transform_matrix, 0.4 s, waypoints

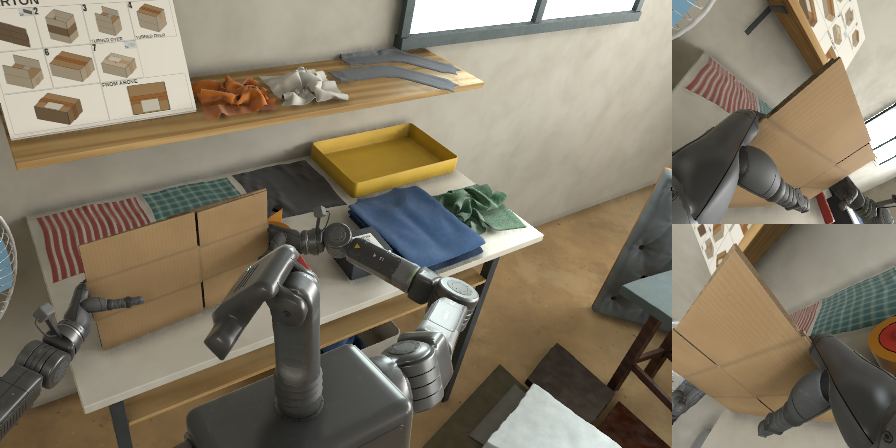R 590 -166 936, -7 96 -25, 100 7 1, 94, tips 15 -8 124, 21 101 126, 4 101 125, -13 101 121, -28 100 105. L 567 112 963, 10 -99 -1, -99 -10 0, 94, tips 15 8 124, 21 -101 125, 4 -101 125, -13 -101 122, -28 -100 104. Base. Camera -346 271 1805, 65 -48 -60, -53 -84 10
right matrix: -0.025 0.997 -0.068 0.590 0.253 0.072 0.965 -0.166 0.967 0.007 -0.254 0.936; gripper: 0.094; thumb: 0.015 -0.008 0.124; index: 0.021 0.101 0.126; middle: 0.004 0.101 0.125; ring: -0.013 0.101 0.121; little: -0.028 0.100 0.105
left matrix: -0.002 -0.995 0.100 0.567 -0.006 -0.100 -0.995 0.112 1.000 -0.003 -0.005 0.963; gripper: 0.094; thumb: 0.015 0.008 0.124; index: 0.021 -0.101 0.125; middle: 0.004 -0.101 0.125; ring: -0.013 -0.101 0.122; little: -0.028 -0.100 0.104
base: 0.000 0.000 0.000

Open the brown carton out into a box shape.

right matrix: -0.034 0.993 -0.115 0.590 0.256 0.120 0.959 -0.157 0.966 0.003 -0.258 0.931; index: 0.021 0.102 0.125; ring: -0.013 0.102 0.121; little: -0.028 0.101 0.104
left matrix: 0.001 -0.994 0.109 0.559 -0.003 -0.109 -0.994 0.100 1.000 0.001 -0.003 0.960; gripper: 0.093; thumb: 0.015 0.007 0.124; index: 0.021 -0.101 0.126; little: -0.028 -0.101 0.104
